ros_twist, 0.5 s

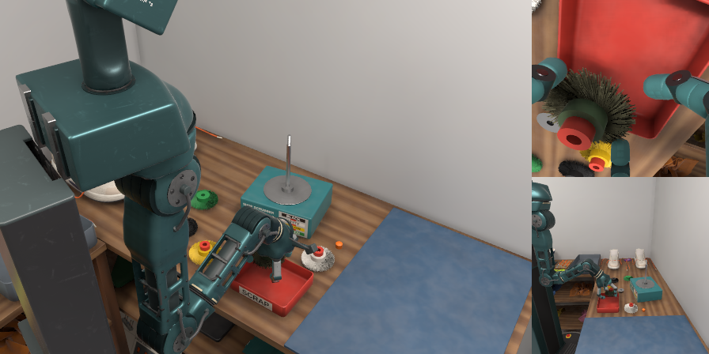R 384 104 865, 10 20 -98, -99 -6 -11, 77, tips 0 -56 153, 26 15 150, -48 27 152. Base. Camera -193 -639 1839, 48 64 -60, 80 -60 0

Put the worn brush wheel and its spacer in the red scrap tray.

twist: {linear: {x: 0.006, y: -0.014, z: -0.092}, angular: {x: 0.00, y: 0.00, z: -0.05}}
gripper: {position: 0.062}
thumb: {thumb_x: 0.000, thumb_y: 0.000, thumb_z: 0.000}
index: {index_x: 0.000, index_y: 0.000, index_z: 0.000}
middle: {middle_x: 0.000, middle_y: 0.000, middle_z: 0.000}
cmd_vel: {linear: {x: 0.000, y: 0.000}, angular: {z: 0.000}}
